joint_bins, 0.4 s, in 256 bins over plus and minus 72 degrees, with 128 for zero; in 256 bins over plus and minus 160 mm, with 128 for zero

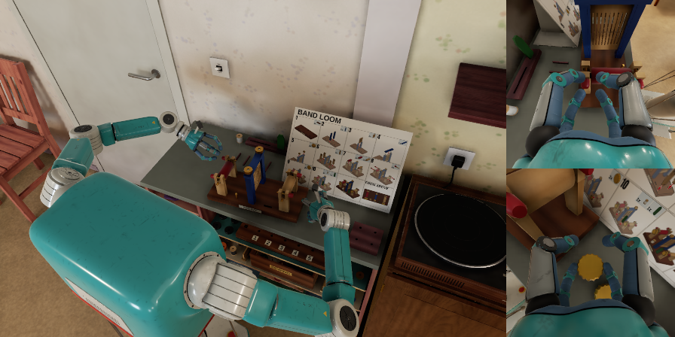R joints 23 42 -23 95 66 -47 102, 556 -233 70, 58 57 -59, 34 -82 -46, 54, tips 0 -32 123, 31 0 123, 0 36 124, -37 0 125. L joints 54 57 -59 83 -49 46 -116, 544 173 151, 18 -84 -51, -63 -50 60, 27, tips 0 20 123, 20 0 123, 0 -20 123, -20 0 123. Torso joints 448. Base. Camera -213 -562 1125, 55 42 -72, 53 -84 -8

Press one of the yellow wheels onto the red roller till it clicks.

113 142 120 165 105 130 113 80 128 128 128 128 128 128 128 125 126 131 128 126 174 121 90 138 87 147 192 55 128 128 128 128 128 128 128 128 128 128 128 128 128 128 128 128
